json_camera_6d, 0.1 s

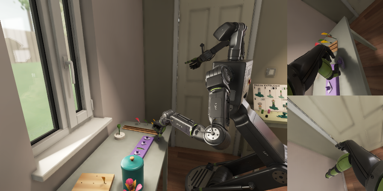R 409 -288 1427, -79 23 57, 59 3 81, 96, tips 15 -12 123, 21 106 124, 4 106 125, -13 107 122, -28 104 102. L 96 273 1054, -31 92 25, 5 28 -96, 13, tips 18 -27 106, 17 -66 108, 6 -43 74, -10 -40 66, -21 -39 59. Base. Camera 577, -2 -96 -27
{"right": {"position": [0.409, -0.288, 1.427], "rotation": [-0.168, -0.974, 0.154, 0.592, 0.025, 0.806], "gripper": 0.096, "thumb": [0.015, -0.012, 0.123], "index": [0.021, 0.106, 0.124], "middle": [0.004, 0.106, 0.125], "ring": [-0.013, 0.107, 0.122], "little": [-0.028, 0.104, 0.102]}, "left": {"position": [0.096, 0.273, 1.054], "rotation": [0.949, 0.284, 0.137, 0.055, 0.281, -0.958], "gripper": 0.013, "thumb": [0.018, -0.027, 0.106], "index": [0.017, -0.066, 0.108], "middle": [0.006, -0.043, 0.074], "ring": [-0.010, -0.040, 0.066], "little": [-0.021, -0.039, 0.059]}, "base": [0.000, 0.000, 0.000]}

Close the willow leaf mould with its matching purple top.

{"right": {"position": [0.409, -0.288, 1.427], "rotation": [-0.168, -0.974, 0.155, 0.592, 0.026, 0.805], "gripper": 0.096, "thumb": [0.015, -0.012, 0.123], "index": [0.021, 0.106, 0.124], "middle": [0.004, 0.106, 0.125], "ring": [-0.013, 0.107, 0.122], "little": [-0.028, 0.104, 0.102]}, "left": {"position": [0.095, 0.285, 1.058], "rotation": [0.949, 0.284, 0.138, 0.055, 0.280, -0.958], "gripper": 0.013, "thumb": [0.018, -0.027, 0.106], "index": [0.017, -0.066, 0.107], "middle": [0.006, -0.044, 0.074], "ring": [-0.010, -0.040, 0.066], "little": [-0.021, -0.039, 0.059]}, "base": [0.000, 0.000, 0.000]}
